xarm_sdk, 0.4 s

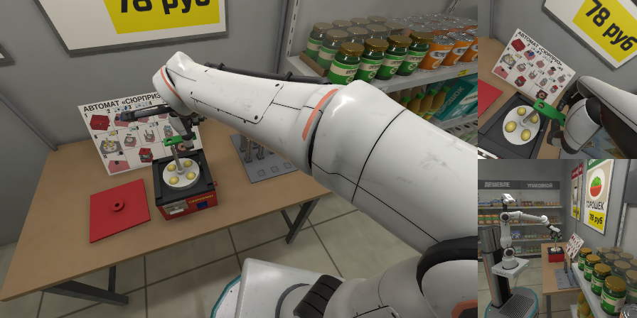R 430 417 281, 2 2 -100, 87 49 3, 11, tips 25 43 155, 25 86 156, 9 63 89, -15 60 80, -31 59 72. Base. Camera 16 173 722, 63 12 -77, 19 -98 0
arm.set_servo_cartesian([429.5, 417.3, 280.7, 178.4, -0.2, 119.7])
arm.set_gripper_position(68)
arm.move_thumb(24.5, 42.6, 154.6)
arm.move_index(25.1, 86.2, 156.4)
arm.move_middle(9.2, 63.5, 89.0)
arm.move_ring(-14.5, 59.8, 79.8)
arm.move_little(-31.0, 59.0, 72.4)
base.move(0.0, 0.0, 0.0)

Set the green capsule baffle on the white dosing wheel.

arm.set_servo_cartesian([431.0, 416.5, 263.3, 179.6, -0.6, 119.3])
arm.set_gripper_position(0)
arm.move_thumb(25.2, 49.0, 152.2)
arm.move_index(25.9, 80.9, 154.0)
arm.move_ring(-14.9, 60.3, 79.6)
arm.move_little(-30.4, 59.0, 72.3)
base.move(-0.1, 0.0, 0.0)
